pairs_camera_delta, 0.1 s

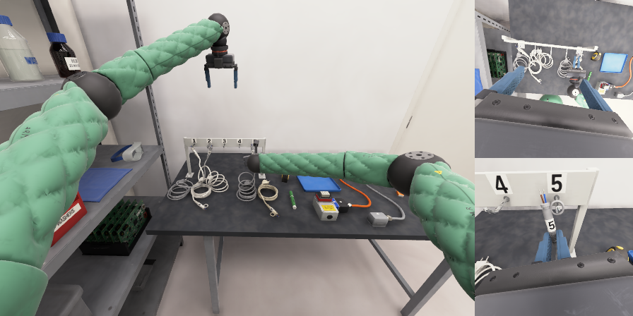R 90 -7 1002, 3 -14 99, 98 -20 -5, 12. L -68 -327 812, 3 78 62, 99 7 -13, 110. Camera 619, 0 -89 -46

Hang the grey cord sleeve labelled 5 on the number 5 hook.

R: position x=+0 y=+0 z=+0 rotation rx=+0.0 ry=-0.1 rz=+0.2 grip=-11 | L: position x=+0 y=+0 z=+0
